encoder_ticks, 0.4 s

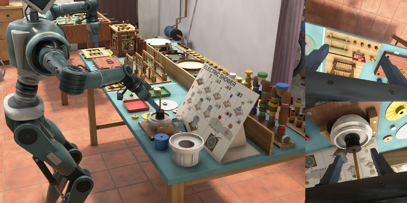R joints 76 88 -91 127 -134 52 -121, 449 -370 129, 64 -3 -77, 6 100 1, 60. L joints 109 71 -91 122 -76 101 -128, 359 294 254, 0 0 -100, 0 100 0, 110. Torso joints 385. Base. Camera -124 -1718 791, 35 84 -41, 92 -39 0
2909,3048,1016,3497,528,2644,671,60,3292,2851,1009,3432,1189,3195,597,110,385,0,0,2048

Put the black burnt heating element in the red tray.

2869,2993,995,3403,502,2571,656,20,3292,2851,1009,3433,1189,3195,597,110,385,0,0,2048
